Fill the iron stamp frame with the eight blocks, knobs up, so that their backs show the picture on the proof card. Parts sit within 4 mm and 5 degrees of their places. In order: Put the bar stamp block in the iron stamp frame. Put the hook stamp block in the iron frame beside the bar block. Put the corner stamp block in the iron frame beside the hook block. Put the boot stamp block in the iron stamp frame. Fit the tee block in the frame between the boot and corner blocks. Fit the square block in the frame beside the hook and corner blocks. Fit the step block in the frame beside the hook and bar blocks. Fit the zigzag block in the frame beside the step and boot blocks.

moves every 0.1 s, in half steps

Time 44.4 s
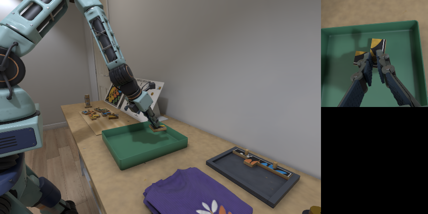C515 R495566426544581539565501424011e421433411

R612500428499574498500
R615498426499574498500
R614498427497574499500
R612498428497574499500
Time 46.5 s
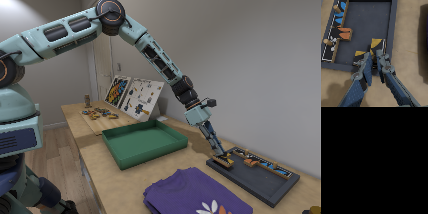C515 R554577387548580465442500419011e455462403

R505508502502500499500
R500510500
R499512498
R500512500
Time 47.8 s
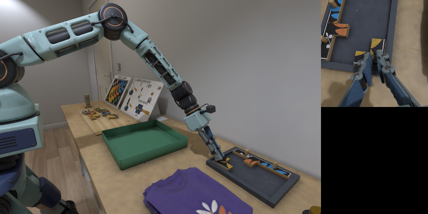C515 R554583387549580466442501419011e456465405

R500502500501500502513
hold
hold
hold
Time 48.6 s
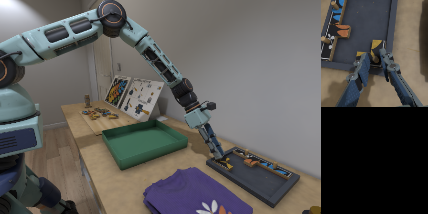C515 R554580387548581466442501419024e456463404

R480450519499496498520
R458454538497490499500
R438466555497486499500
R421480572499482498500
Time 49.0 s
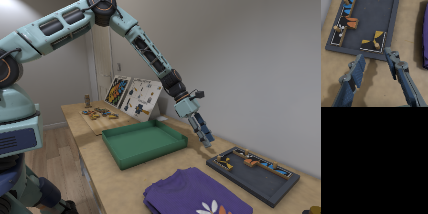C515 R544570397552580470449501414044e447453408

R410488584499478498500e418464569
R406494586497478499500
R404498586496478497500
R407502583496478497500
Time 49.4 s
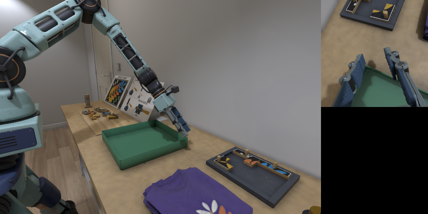C515 R523569416559578479465501406044e427447424

R407502583499478498500
R406502586499478498500
R406502586498478496500
R404502587498476496500
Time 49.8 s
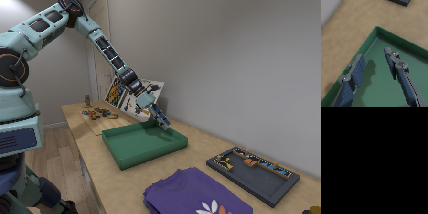C515 R505569432563577487480501402044e404448437

R406500586499476498500
R406500586499476498500
R408500585498478496500
R408502585498478496500
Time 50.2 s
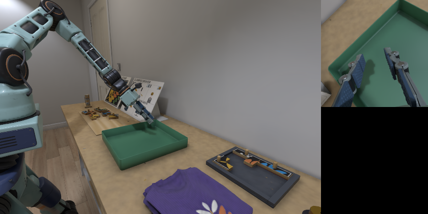C515 R485569451566575498497500400044e381450442

R407502587501476497500
R406500586501476497500
R405500588501476497500
R407500587501478497500
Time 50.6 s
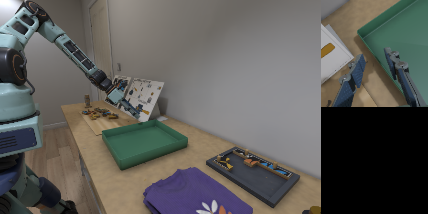C515 R461569473567573512517500401044e363452440

R407502587501478497500
R405500588501476497500e447506483
R407500587501476497500e453508485
R405500588501476497500e458508487
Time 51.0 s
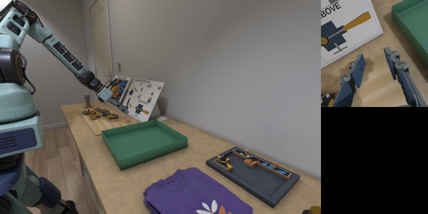C515 R440569492565572524534500406044e352452436

R408500585501476497500e466508490
R407500587501476497500
R405500588501476497500
R405500588503476496500
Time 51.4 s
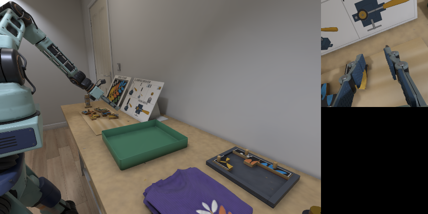C515 R420569511562570535550499413044e347454435

R404500586503476496500
R406500586504476498500
R407500587504476498500
R403500589504474498500
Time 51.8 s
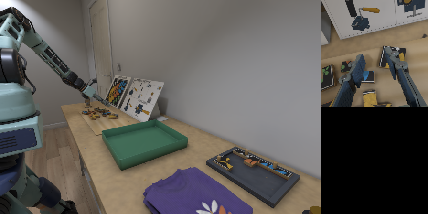C515 R399569530556568547564500423044e344458436

R407500587502476499500e493528512
R407504587502476499500e494534516
R405508588504474498500
R415514577504478498500
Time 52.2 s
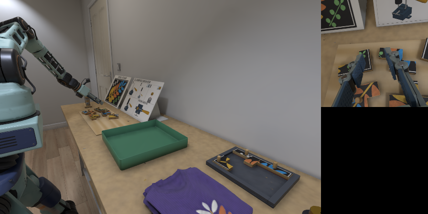C515 R379570548548567557577499436044e343465440

R430518563504482498500
R451518546503486501500
R468516531503490501500
R487508515
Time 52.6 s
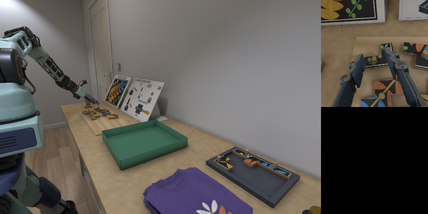C515 R369574557544566561581500442044e344474444

R495504504
hold
hold
R504518509500498500492
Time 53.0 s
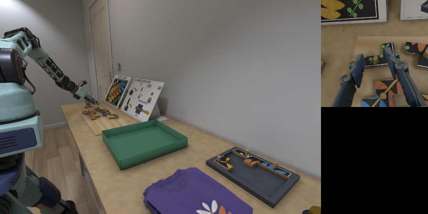C515 R369574558543566562582500442044e343474444

R508534516500498500483
R511540519
R510532515
R505522506
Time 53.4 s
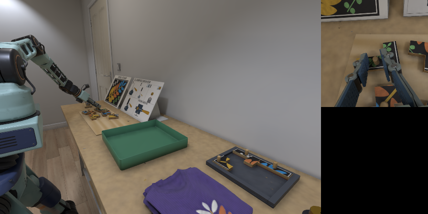C515 R371581561543566562582500443027e346482448

R502514504
R499506503
hold
hold
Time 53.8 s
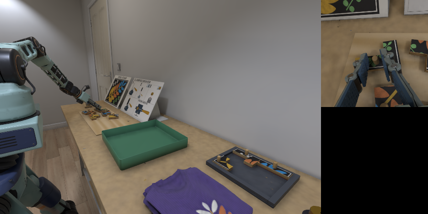C515 R371583561543566562582500443027e346483448

R500500500500500500473
hold
hold
hold
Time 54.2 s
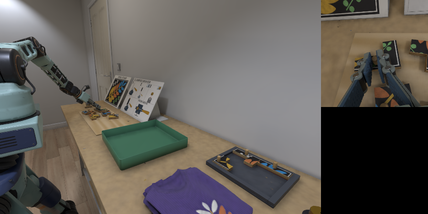C515 R371583561543566562582500443011e346483448

hold
hold
hold
hold
R499482498
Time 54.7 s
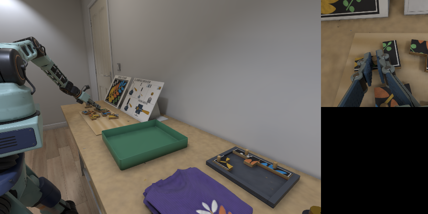C515 R371583561543566562582500443011e346483448

R501462497
R512444492
R532440482e503442483
R558446468500502500500
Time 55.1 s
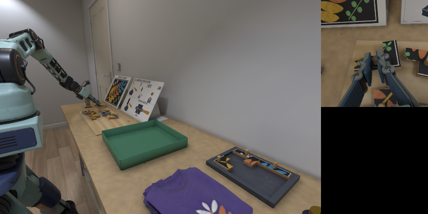C515 R373574560543566562582500443011e346474445

R582458454
R600474440500504500500
R607486432
R611496426499506498500
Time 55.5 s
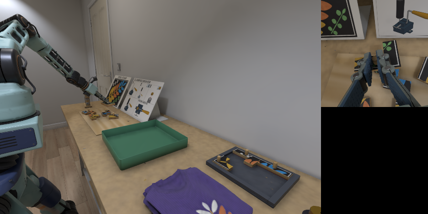C515 R394566547543566562582501442011e344463439

R612500424
R612502419499506498500e438554486
R607498419
R606496420502506499500
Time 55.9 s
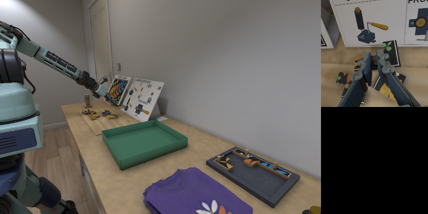C515 R415566532545566560580500440011e332473437

R603496419
R602498413499504498500
R599500412499504498500e516538523
R595500412500504500500e527538529
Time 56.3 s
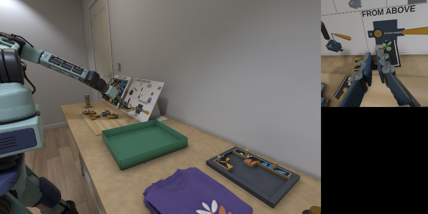C515 R440566512547566559578500438011e333482440

R600500407500504500500e544536536
R596500409500504500500e554530538
R594500405499504498500e566528539
R590500405499504498500e572524538
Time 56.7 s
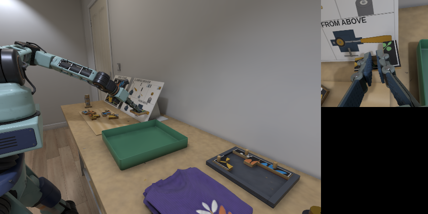C515 R461565491548565558577500436011e344489448

R592500402500504500500e588524540
R591500403500504500500e595524536
R590500401500504500500e606526531
R588498402500504500500e616522524
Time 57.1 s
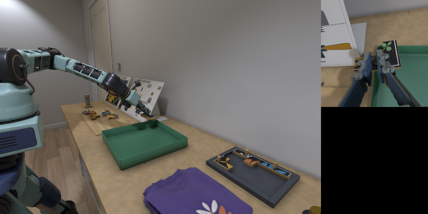C515 R478565473550565557575500434011e365494456

R589498399500504500500e621520517
R585500401500504500500e623520507
R585500401499504498500e629522495
R585498401499504498500e631516485
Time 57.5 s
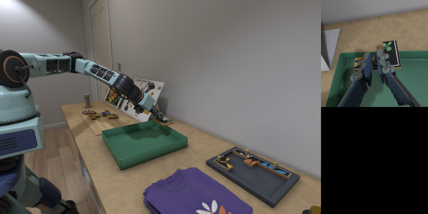C515 R497565450551566555573500432011e393499457

R584500397500504500500e633518476
R584500397500504500500e628516467
R584500397499504498500e620516455
R585496396499506498500e619514442
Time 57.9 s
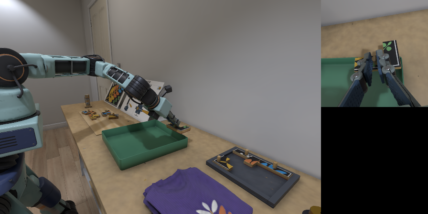C515 R518565425553566554572500430011e421502450

R584498395e614516433
R583500395500504500500e608516425
R584500395501504497500e599510421
R583500395501506497500
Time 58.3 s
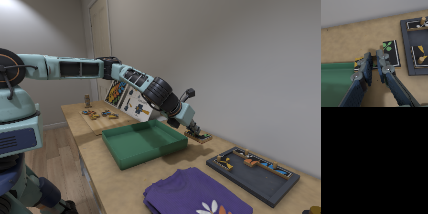C515 R534565405553566553570500429011e445505434

R583500395499506498500e587480404
R584500397e578482400
R587498395499506498500
R584502397
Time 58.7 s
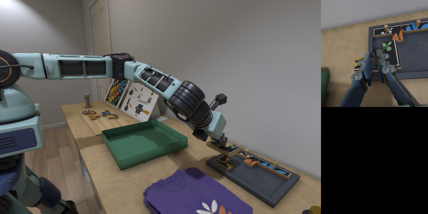C515 R554566380555566552568501427011e462502411

R583506400499506498500
R575516412
R562522430498504496500
R542528453e512548443
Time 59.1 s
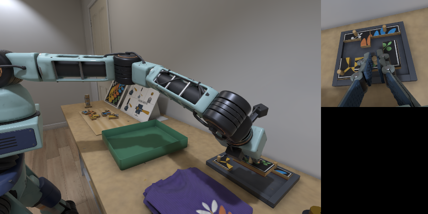C515 R570569360556566551567500426011e471504387

R524532473499504498500e506550466
R512534492
R505528502
R501520502
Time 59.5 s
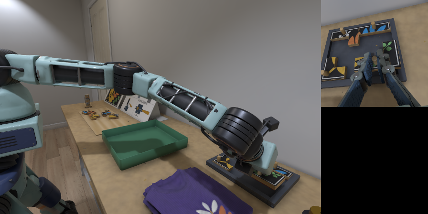C515 R573576357557565550566500425011e472511382

hold
hold
hold
R498500501
R495502504500498500500
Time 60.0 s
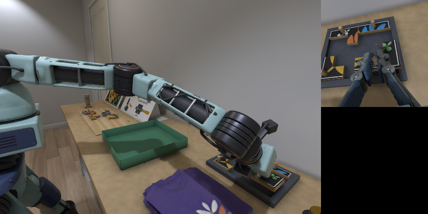C515 R573577357557565549566500424011e472511382

R492504506501498502500
R494506505499498503500
R496508502
R498510501
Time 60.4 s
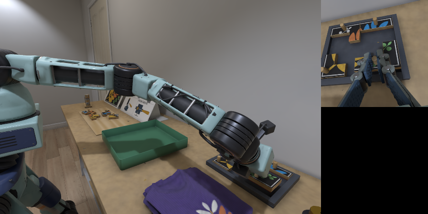C515 R572578358556566550567500425011e471512383

R500512500
R500510500
R500510500
R500510500
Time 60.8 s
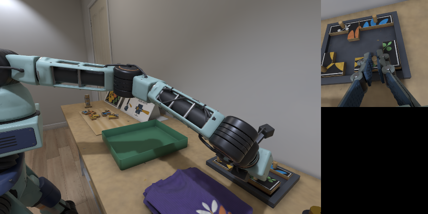C515 R572581358556566550567500425011e471513382

R499512498
R500512496
R500510496
R499508498e502494495
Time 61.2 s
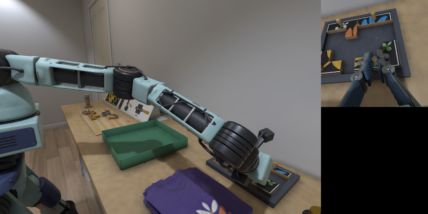C515 R572583357556566550567500425011e471514381

Re503490496
R500502500
hold
hold
R500502500500500500513
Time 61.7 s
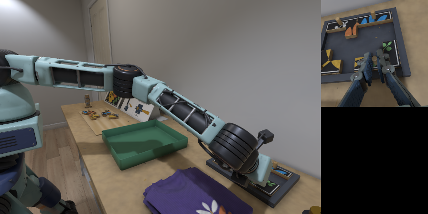C515 R572584357556566550567500425011e472512381

hold
hold
hold
R500492500
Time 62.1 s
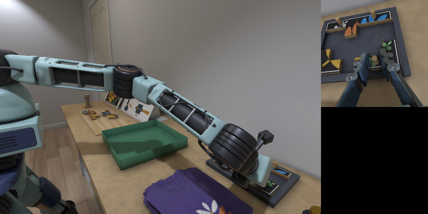C515 R571584357556566550567500425024e472513381

R500478500
R495464504500498500500
R485454514500496500500
R467452527500492500520e496474538
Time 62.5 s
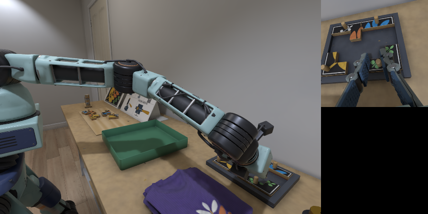C515 R570577358556566551567500426024e472508383

R444460549500486500500e489476556
R424472568501480502500e482476569
R408480580499476503500e476484578
R400488586499474503500
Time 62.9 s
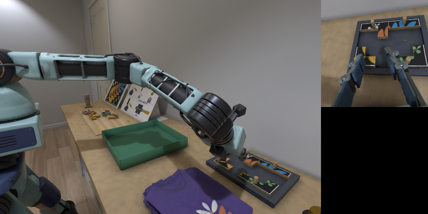C515 R557570369550566556575500434044e468503399

R395494591501472502500
R398500587501470502500e471444554
R394504589499470503500e469426546
R395502591499470503500e464424544
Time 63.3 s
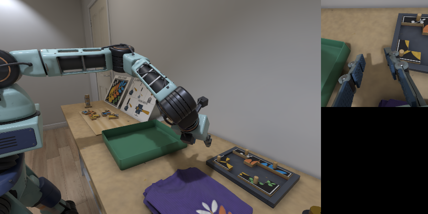C515 R532569390537566565587499451044e460492413

R397502590500472504500e459436544
R394502589500470504500e457444543
R395502586499470503500e452450543
R396502588499472503500e447462546
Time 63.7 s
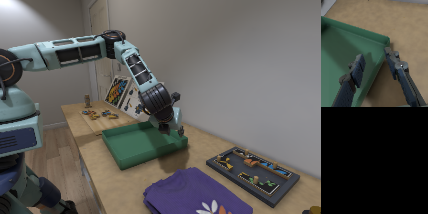C515 R510569409523567570595499469044e450479424

R394502589499472503500e439476554
R394500589499470503500e434482556
R395500586499470503500e433484550
R397500586501472502500e428484548
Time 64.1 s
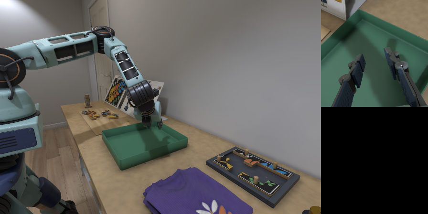C515 R491569426510568573599499487044e436474436

R397502586501472502500e423484546
R397502586499472503500e418484542
R399500585500474500500e413480536
R395500586500474500500e408480531
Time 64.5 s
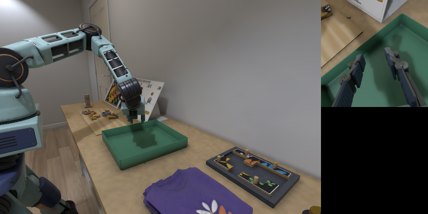C515 R468569445495568573600500507044e417470445

R399500585499474503500e411480523
R399500585499472503500e409484519
R398500583500472500500e409484513
R398500583500474500500e410482506
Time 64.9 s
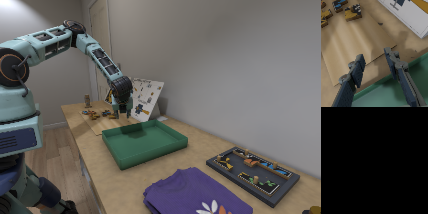C515 R443569466479569570596500529044e397466450

R399500585500474500500e414484502
R397500586500474500500e417486498
R397498586500474500500e421488494
R399500585500474500500e429492492
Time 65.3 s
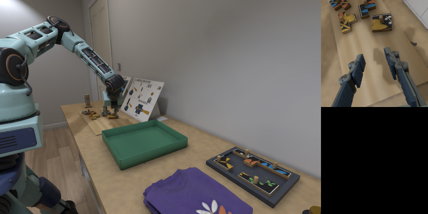C515 R421569484466569564588500547044e378463449

R397500586500474500500e436496491
R401500584500476500500e443502492
R399502585502474499500e448508494
R405508579502476499500e458514496
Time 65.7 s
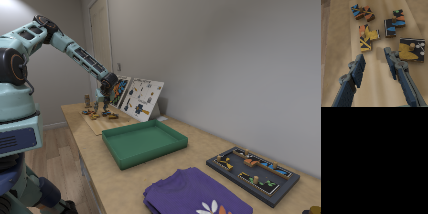C515 R401569501456569557579500561044e365464448

R421512567500480500500e470520501
R440516551500486500500e480522505
R459516535502490499500e487520506
R478514519502494499500
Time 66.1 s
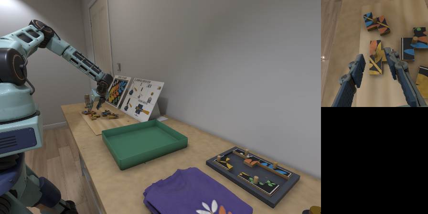C515 R384573515448570549569500573044e360468448

R493508508
hold
hold
hold
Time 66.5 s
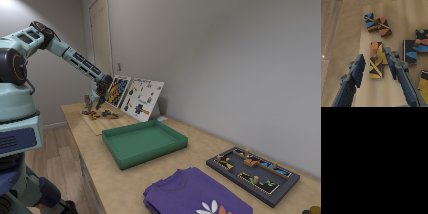C515 R383574516448570549568500573044e360469449

hold
R490516507500500500492
R477532513500500500483
R477540513
